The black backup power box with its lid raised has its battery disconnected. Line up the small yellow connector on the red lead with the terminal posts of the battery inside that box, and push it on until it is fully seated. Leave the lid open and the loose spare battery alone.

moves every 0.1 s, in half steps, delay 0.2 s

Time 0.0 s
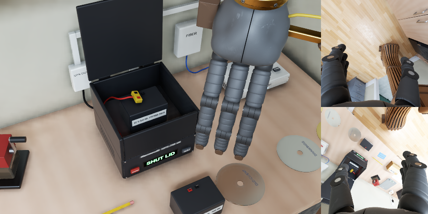C546 R526580330500600500468500405126t500425645i523574647m500574647r477574647e608545343 L428610163500600500532500595126t500576645i523426647m500426647r477426647e493516119

hold
Ri500503499r500503499
Ri500511495r500511495 L500500500
R500500500i500517491r500517491
Ri500520489r500520489
Ri500514491r500514491
Ri500513490r500513490
Ri500505495r500505495
Ri500509492r500509492
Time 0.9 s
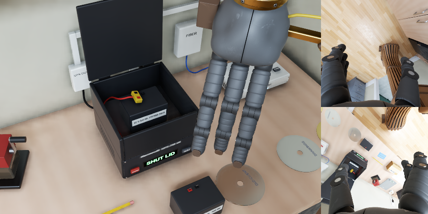C546 R526580330500600500468500405126t500424645i523596635m500574647r477596635e608545343 L428610163500600500532500595126t500576645i523426647m500426647r477426647e493516119

hold
R500504500 L500504500
R500516500i500504496r500504496e500516500 L500516500e500516500
R500530500i500503497r500503497e502530496 L500530500e503534499
R502542501i500503497r500503497e500548504 L500542500e501542498
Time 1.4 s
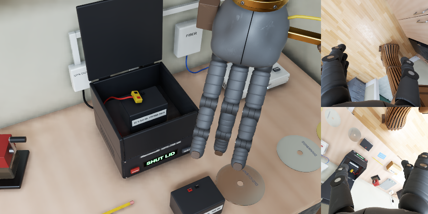C546 R526582330500600500468500405126t500424645i523601631m500574647r477601631e607547344 L428612163500600500532500595126t500576645i523426647m500426647r477426647e493518119

R503548499e496560514 L500548500e496544498
R500548500e498554510 L502548501e496544498
R500544500e498544504 L502542501e498542499
R500540500e500540500 L501540498e500540500
R501538498e501538498 L501538498e500540500
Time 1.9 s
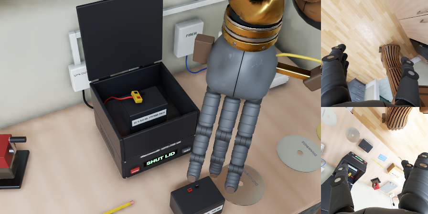C546 R526596330500600500468500405126t500424645i523600631m500574647r477600631e607561345 L428626163500600500532500595126t500576645i523426647m500426647r477426647e492530119

R501536498e502534496 L501536498e502538501
R500534500e503532495 L500534500e502538501
R500528500e505520485 L500528500e505534503
R500514500e506506483 L500514500e505522503
hold
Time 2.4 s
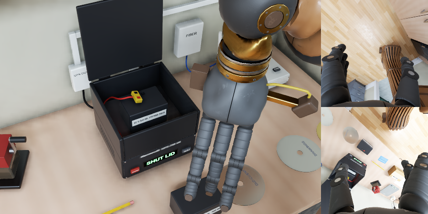C546 R526605330500600500468500405126t500424645i523600631m500574647r477600631e607570344 L428635163500600500532500595126t500576645i523426647m500426647r477426647e493540119

hold
hold
hold
R488512521500494500500t500502500i500502498m500498500r500502498
R474524541500486500500t500511500m500489500
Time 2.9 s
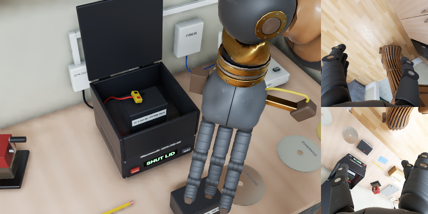C546 R526605330500600500468500405126t500424645i523600631m500574647r477600631e608570343 L428635163500600500532500595126t500576645i523426647m500426647r477426647e493541119

R459534558499482502500t500512500m500488500
R449542571501480503500t500511499m500489499
R445544574500478504500t500508499m500490499
R447542575499476506500t500507500m500489500
R449542575500476509500t500506500m500488500
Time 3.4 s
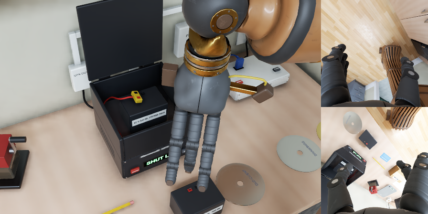C546 R514615346498600498485498401104t500438645i523600632m500559647r477600632e598580353 L428635163500600500532500595126t500576645i523426647m500426647r477426647e493541119

R452542577499476511500t500507500m500487500
R457542581499476511500t500507500m500488500
R460542585500476509500t500508500m500488500
R464540585499474511500t500508500m500488500
R468538587499474511500t500509500m500495500
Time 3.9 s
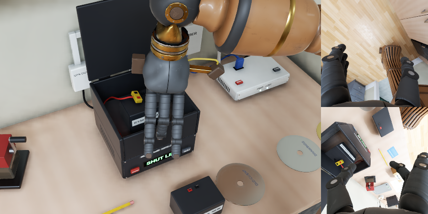C546 R501628371491599494511495401075t500447645i523599632m500540647r477599632e590584358 L428635163500600500532500595126t500576645i523426647m500426647r477426647e493541119

R473540589498474513500t500509500m500495500
R477538591498474514500t500510500
R480534588499476515500t500509500
R483526578500480513500t500510500
R485520559501484512500t500504499i500502498m500490498r500502498
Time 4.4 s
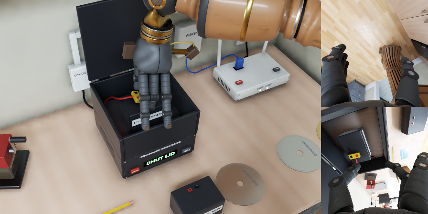C546 R494638393482598488533495406058t500458645i523599632m500534647r477599632e580579359 L428635163500600500532500595126t500576645i523426647m500426647r477426647e493541119

R488514545502490510500t500502500i500503497m500499500r500503497
R492506525501496507500t500505499m500494499
R498500508t500502500m500505501
Rt500502500
R501498498502500501500m500504501
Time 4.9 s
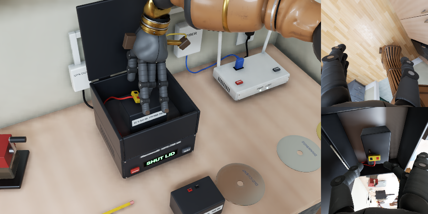C546 R492642403476596486541497409046t500465645i523599633m500529646r477599633e573577359 L428635163500600500532500595126t500576645i523426647m500426647r477426647e493541119

hold
hold
R500514500499500502500
R500528500
R502528501
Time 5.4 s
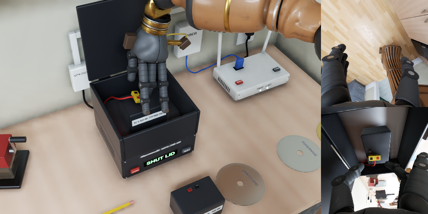C546 R492643403475596486541498409050t500465645i523599633m500533647r477599633e574578359 L428635163500600500532500595126t500576645i523426647m500426647r477426647e493541119

R503520499499500502500
R501514498
R500506500
R500502500
hold
